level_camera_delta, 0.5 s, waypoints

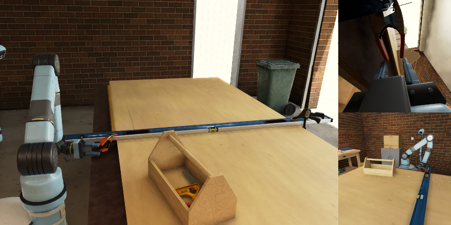R -377 730 1357, 100 2 -2, 2 -100 0, 42. Camera 787, 1 35 94, 100 -2 0

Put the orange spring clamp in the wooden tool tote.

R488500493500503500458
